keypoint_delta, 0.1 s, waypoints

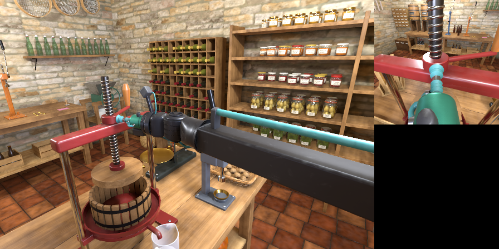R -213 184 620, -93 -2 37, 36 -24 90, 40. Camera 1403, -1 32 95, 100 2 0

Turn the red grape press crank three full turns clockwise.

R496500511499500483491500485
